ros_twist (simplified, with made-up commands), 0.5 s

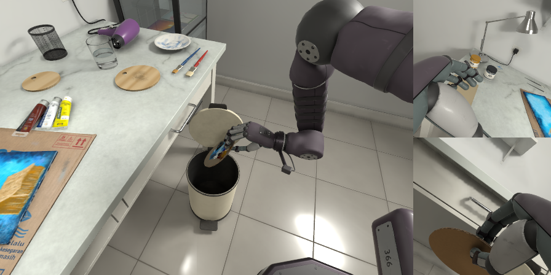R 491 -429 599, 72 7 -69, 69 4 72, 0, tips 15 34 139, 20 48 140, 4 47 139, -12 46 135, -28 46 121. L 529 408 1028, 52 -67 -53, -80 -60 -2, 114, tips 15 24 137, 21 -109 141, 4 -109 141, -13 -110 136, -28 -111 118. Camera 417 0 1148, 22 -61 -76, -93 -36 2

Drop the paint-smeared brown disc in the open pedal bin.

right_twist: {linear: {x: 0.020, y: -0.048, z: -0.211}, angular: {x: -0.03, y: 0.00, z: -0.16}}
right_gripper: {position: 0.000}
right_thumb: {thumb_x: -0.002, thumb_y: -0.002, thumb_z: 0.001}
right_index: {index_x: 0.000, index_y: 0.000, index_z: 0.000}
right_middle: {middle_x: 0.000, middle_y: 0.000, middle_z: 0.000}
right_ring: {ring_x: 0.000, ring_y: 0.000, ring_z: 0.000}
right_little: {little_x: 0.000, little_y: 0.000, little_z: 0.000}
left_twist: {linear: {x: 0.000, y: 0.000, z: 0.000}, angular: {x: 0.00, y: 0.00, z: 0.00}}
left_gripper: {position: 0.114}
left_thumb: {thumb_x: 0.000, thumb_y: 0.000, thumb_z: 0.000}
left_index: {index_x: 0.000, index_y: 0.000, index_z: 0.000}
left_middle: {middle_x: 0.000, middle_y: 0.000, middle_z: 0.000}
left_ring: {ring_x: 0.000, ring_y: 0.000, ring_z: 0.000}
left_little: {little_x: 0.000, little_y: 0.000, little_z: 0.000}
